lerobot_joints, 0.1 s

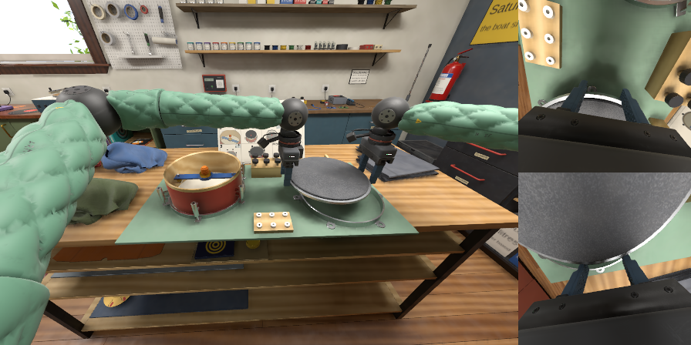R joints 117 65 -109 117 -79 90 -43, 668 -369 87, 0 -1 -100, 100 5 0, 60. L joints 105 22 -95 109 103 -87 -1, 653 -84 87, 0 1 -100, 100 5 0, 60. Torso joints 482. Base. Head 1 32. Camera 151 -4 422, 84 2 -54, 2 -100 0
{"right_j1.pos": 116.6, "right_j2.pos": 65.2, "right_j3.pos": -109.1, "right_j4.pos": 116.5, "right_j5.pos": -78.6, "right_j6.pos": 90.2, "right_j7.pos": -43.3, "right_grip.pos": 55, "left_j1.pos": 105.2, "left_j2.pos": 22.2, "left_j3.pos": -94.8, "left_j4.pos": 108.7, "left_j5.pos": 103.1, "left_j6.pos": -87.1, "left_j7.pos": -1.4, "left_grip.pos": 55, "t1.pos": 482.0, "forward.pos": 0.0, "left.pos": 0.0, "turn_left.pos": 0.0, "pan.pos": 1.0, "tilt.pos": 31.9}

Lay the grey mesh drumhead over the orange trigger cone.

{"right_j1.pos": 117.2, "right_j2.pos": 60.6, "right_j3.pos": -107.6, "right_j4.pos": 116.9, "right_j5.pos": -75.7, "right_j6.pos": 89.7, "right_j7.pos": -38.8, "right_grip.pos": 55, "left_j1.pos": 106.3, "left_j2.pos": 27.3, "left_j3.pos": -93.8, "left_j4.pos": 111.2, "left_j5.pos": 104.4, "left_j6.pos": -88.3, "left_j7.pos": -4.0, "left_grip.pos": 55, "t1.pos": 482.1, "forward.pos": 0.0, "left.pos": -0.1, "turn_left.pos": 0.0, "pan.pos": 1.2, "tilt.pos": 31.9}
